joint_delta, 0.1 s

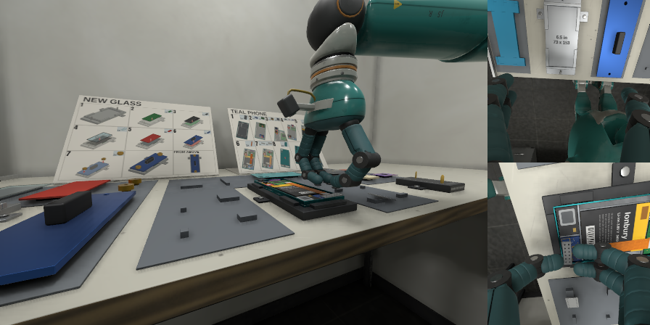R joints 100 92 -55 138 -74 91 -103, 358 -243 32, -1 0 -100, 100 -8 -1, 9, tips 0 -14 130, 12 12 131, -12 13 131. L joints 139 86 -67 119 -53 108 -18, 367 217 214, 0 0 -100, 0 -100 0, 126, tips 0 75 145, 12 -74 147, -12 -74 147. Torso joints 363. Base. Camera 178 -33 89, 93 -36 -8, -36 -93 0

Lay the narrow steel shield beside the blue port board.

R501501488485510494635521t500490501i500511500m500511500 L498501499502499498499500 T501 B500500500
